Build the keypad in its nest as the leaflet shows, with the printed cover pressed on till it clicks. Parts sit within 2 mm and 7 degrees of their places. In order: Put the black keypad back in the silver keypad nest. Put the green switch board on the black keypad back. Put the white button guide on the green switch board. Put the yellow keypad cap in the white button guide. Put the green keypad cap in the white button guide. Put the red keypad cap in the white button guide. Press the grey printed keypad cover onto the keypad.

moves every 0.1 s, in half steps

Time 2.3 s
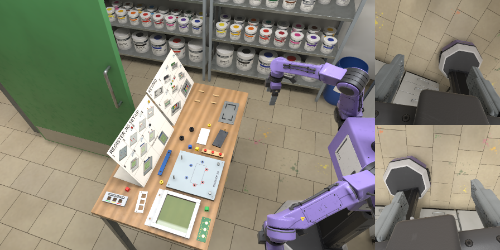C551 R603763509500600500506500600094e655683448 L560754315500600500506500600094e637687345

hold
B503500495
B512500482
R499500502 B524499464
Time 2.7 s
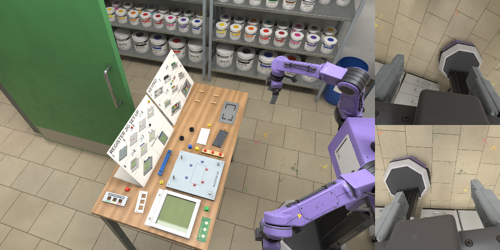C551 R604763511499600500509500600094e654683449 L555753319499600500509500600094e634687346

L490504506 B535498448
B543498437
R494506508 B547497433
L497500505 B547497431
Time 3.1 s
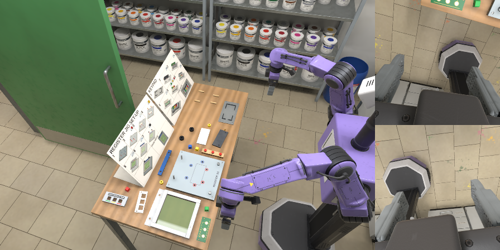C551 R607763530500600500527500596094e647682458 L524754350500600500527500596094e610687360

B543497436
B536498447
L506496496 B526499462
R503498495 B514499480
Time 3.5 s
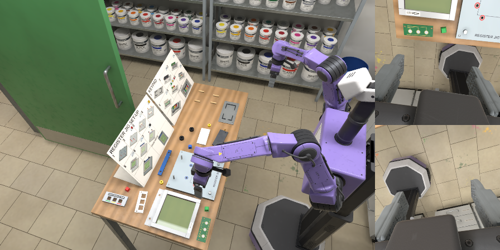C551 R613764543500600500540500592094e642682467 L505754377500600499540500592094e590687376

hold
R503494490 L508496488
hold
hold
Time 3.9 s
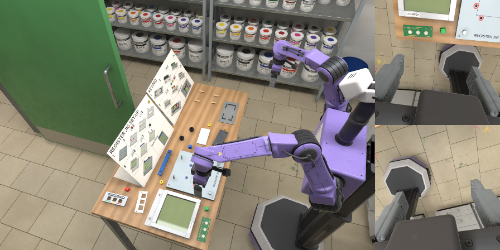C551 R614763542500600500540500592094e641682467 L506753376500600500540500591094e589687377

hold
hold
hold
hold
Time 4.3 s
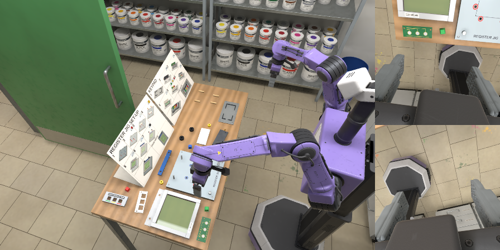C551 R613763542500600500540500592094e641683467 L505754376500600500540500591094e589687377

hold
hold
R499502502
hold
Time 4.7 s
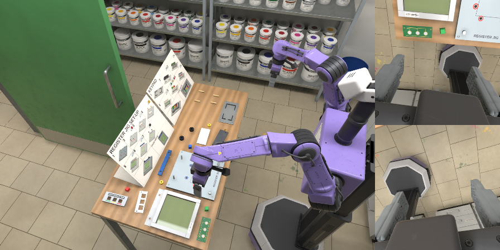C551 R613763542500600500540500592094e641682467 L505754376500600500540500591094e589687377

hold
R497502496500500500494 B500500500
R477514482500496500500
R452530465500490500493
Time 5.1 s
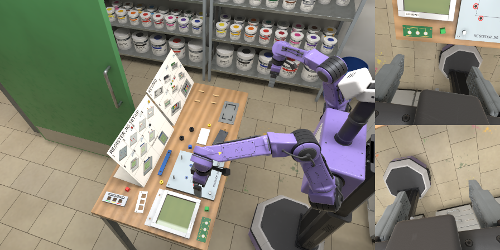C551 R612764541500600500540500592082e641683467 L506753376500600500540500591094e589687377

R422550446500472500500e487506491
R401564429500454500494e492504503
R388574419500438500500e499500524
R382578413500428500494e491504531
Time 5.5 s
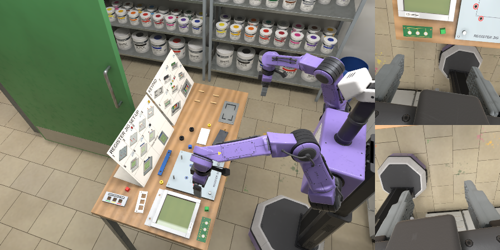C551 R597774531501600500517500598070e639684467 L505754376500600500540500591094e589687377

R379578412499422502500e480510537
R376578412499418502497e467518540
R375578410499418502500
R375578410499418502500
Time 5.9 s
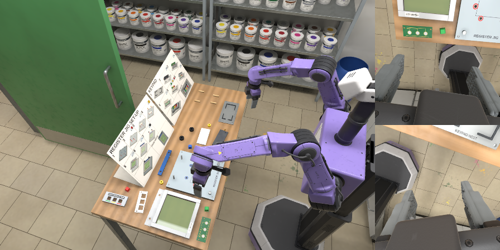C551 R579786518501600500475500597067e634686473 L505753376500600500540500591094e589687377

R375580410499418502500
R377580411499418502500e432554534
R377580411498418504500
R377580411498420504500
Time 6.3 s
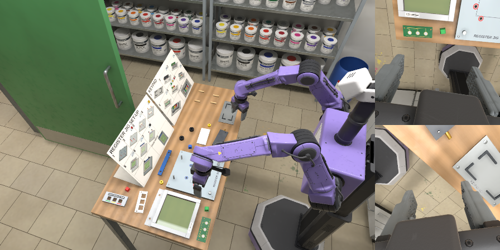C551 R560798505501600500437501578067e624694477 L505754376500600500540500591094e589687377

R376582412498422504500e422588522
R379584414499428502500e422598518
R394582426501446503500
R415574441501464503500
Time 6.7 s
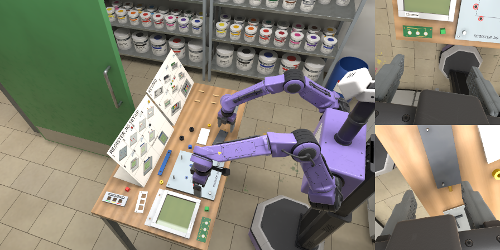C551 R542811492501600500414501551067e612708480 L505754376500600500540500591094e589687377

R447554463e465562503
R472530480
hold
R496502498
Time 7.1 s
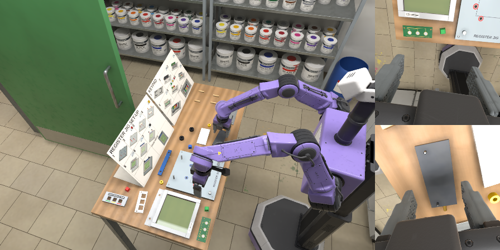C551 R537816489500600500411500546067e607716480 L505754376500600500540500591094e589687377

R498500499
hold
R498504499
R499524502
R498544504500498500500
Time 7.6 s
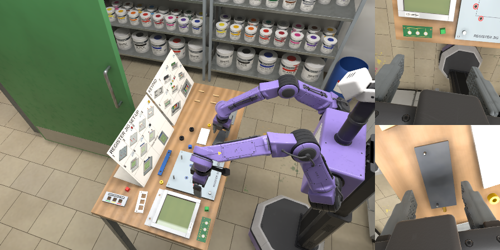C551 R537817488500600500411500546067e607716480 L505754376500600500540500591094e589687377

R498560504
R499562502
R499554502
R500542500
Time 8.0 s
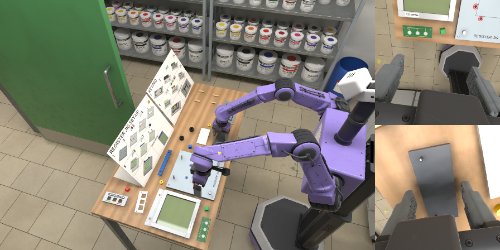C551 R537826489500600500411500545067e605722481 L505754376500600500540500591094e589687377

R500526500
hold
hold
R500502500500500500476
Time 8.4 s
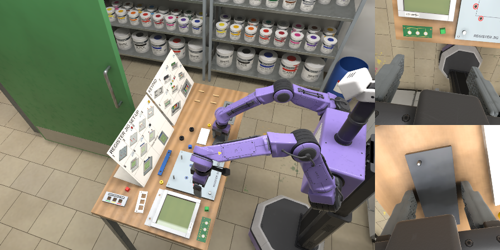C551 R537829489500600500411500545067e604724481 L505754376500600500540500591094e589687377

hold
hold
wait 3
R501478503
R503456508500506500500
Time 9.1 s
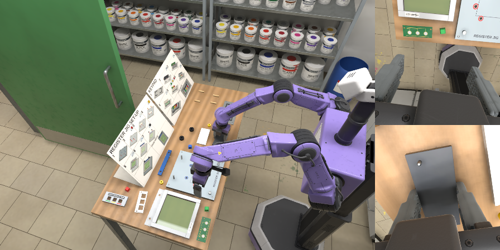C551 R537829489500600500411500545053e604724481 L505754376500600500540500591094e589687377

R507436526499528502500
R516434544500556500500
R521446557500580500500
R522462560498594499500
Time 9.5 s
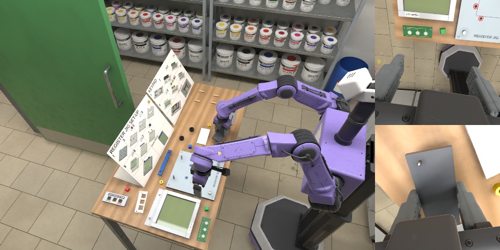C551 R538819494500600500423500564053e607717482 L505754376500600500540500591094e589687377

R520476559498600499500
R518484558500602500500
R518490558500604500500
R520492559500604500500
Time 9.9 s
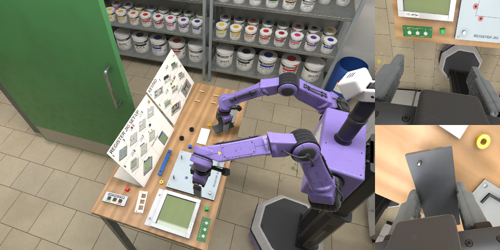C551 R541816503500600500466500594053e608715482 L505754376500600500540500591094e589687377

R523496558500604500500e500500496
R522498560500604500500
R520498559500604500500
R520498559501604498500
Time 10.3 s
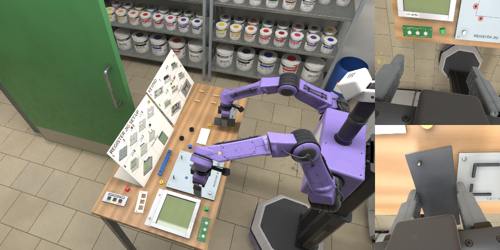C551 R545816512500600500521500598053e608715482 L505754376500600500540500591094e589687377

R520498559500604500500
R520498559500604500500
R520500559500604500500
R522500560500602500500
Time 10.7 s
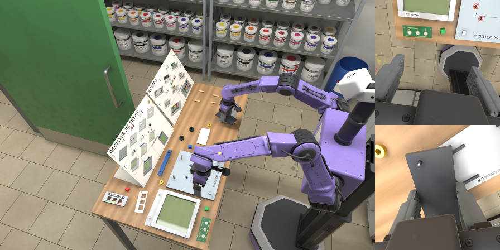C551 R548816521500600500570500572053e608716484 L505754376500600500540500591094e589687377

R522502560500602500500
R520504559500604500500
R520506559500604500500
R520508559502604501500e492520512
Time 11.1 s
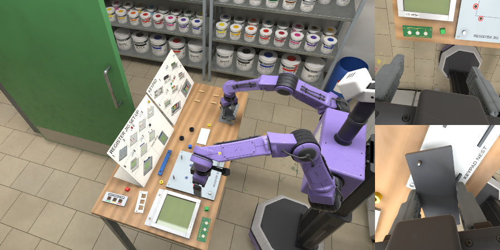C551 R551816530500600500597500525053e608718486 L505754376500600500540500591094e589687377

R522518564502598501500e491526518
R524528565502590501500e489534526
R520540554500566500500e491538527
R513546537
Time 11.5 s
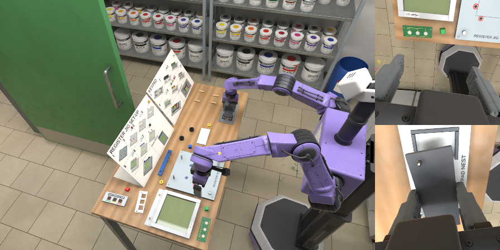C551 R554820539500600500597500476053e607722490 L505754376500600500540500591094e589687377

R508536520
R503522508
R501508503502502501500
hold
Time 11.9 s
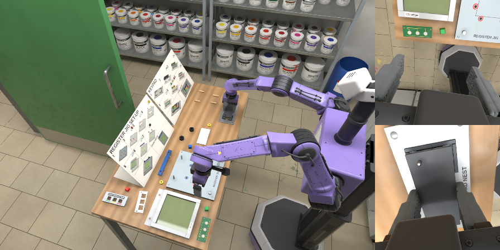C551 R555825542500600500595500469053e606726491 L505754376500600500540500591094e589687377

hold
hold
hold
R501502498498500499500
R502504496
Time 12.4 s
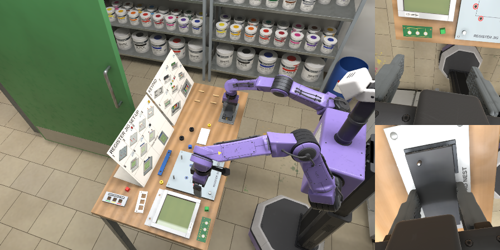C551 R555825542500600500595500469053e606726491 L505754376500600500540500591094e589687377

R502508496
R501510498
R500510500
R500510500
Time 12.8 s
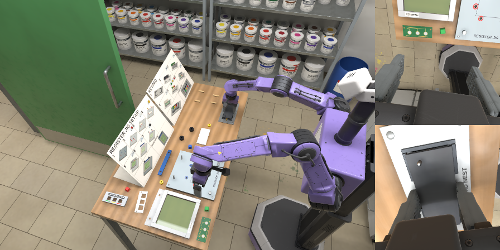C551 R555827542500600500595500469053e606727492 L505754376500600500540500591094e589687377

hold
hold
hold
hold
R500500500500500500510
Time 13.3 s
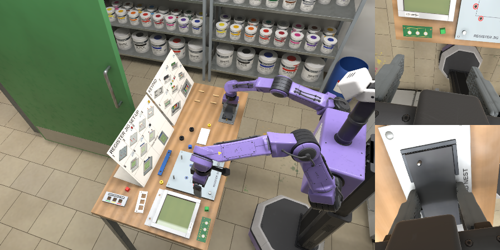C551 R555827542500600500595500469053e605727492 L505754376500600500540500591094e589687377

R500500500500500500509
hold
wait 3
R500472500 L502526492500508500488
R500442500 L502554483500518500477
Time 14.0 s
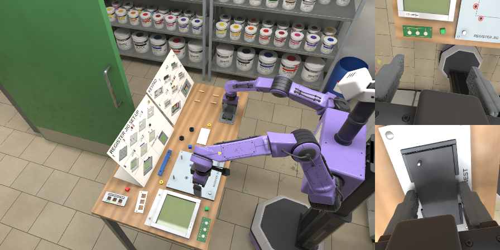C551 R555827542500600500595500469062e606727492 L505754376500600500541500591088e589687377

R500398500 L504588473500544500500
R501370498 L503610466500566500488
R501364498 L505622462500586500500
R501378498 L505626462500594500494
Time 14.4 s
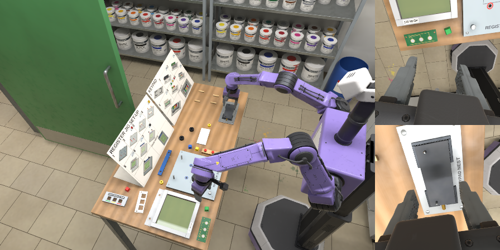C551 R555810542500600500595500469062e609717489 L506769372500600500565500576059e585688374

R500416500 L505626462500598500500e460518458
R500454500 L504626464500600500500e455524456
L502626463501600503500e452528452
R500494500 L502628463501600503500
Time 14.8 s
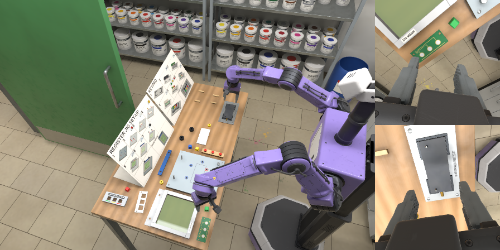C551 R555800542500600500595500469062e611712488 L506788366501600500594499534053e578691367

L503628462501600503500
L505628462500596500500
L506618465500576500500
L504602469500554500500
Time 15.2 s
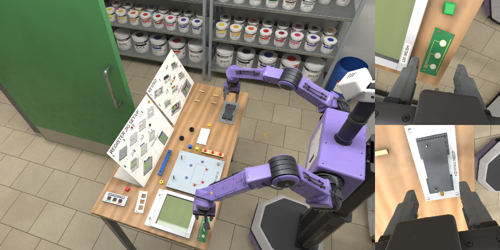C551 R555799542500600500595500469062e611712488 L507808360501600500599499484053e570698358

L503570479499530502500
hold
hold
hold
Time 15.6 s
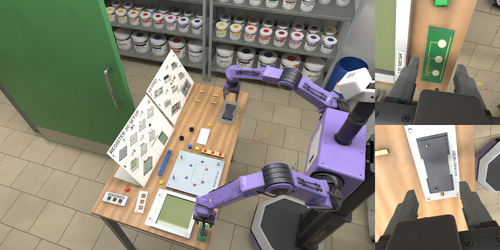C551 R555800542500600500595500469062e611712488 L507817358500600500596500471053e566702356

hold
hold
R500500500 L496522489
L493544483
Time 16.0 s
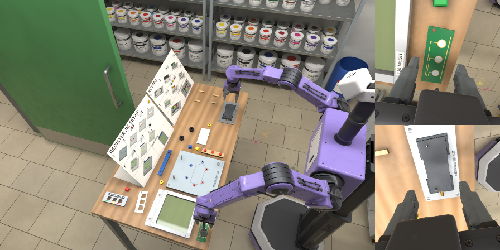C551 R555800542500600500595500469062e611712488 L507817358500600500596500471053e566702356

L492562480
L494566486
L497556492
L499544497
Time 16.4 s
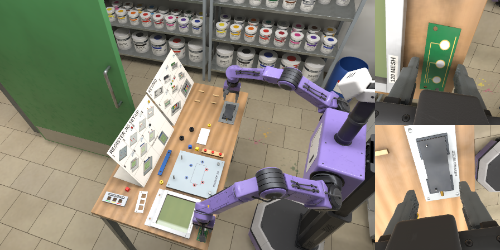C551 R555800542500600500595500469062e611712488 L506827355501600500596499471053e561708354

L500526500
hold
hold
L500502500502500501497
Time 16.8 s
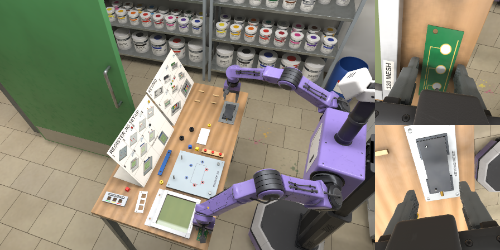C551 R555800542500600500595500469062e611712488 L506830355500600500596500471053e560711354

hold
hold
L500502500500500500500
L500502500500500500497
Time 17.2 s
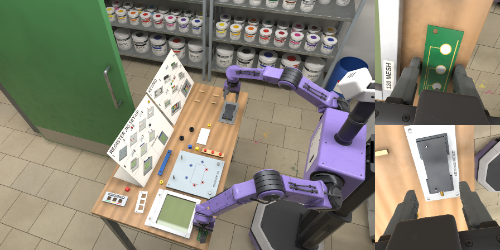C551 R555800542500600500595500469062e611712488 L506830355500600500596500471050e560710354

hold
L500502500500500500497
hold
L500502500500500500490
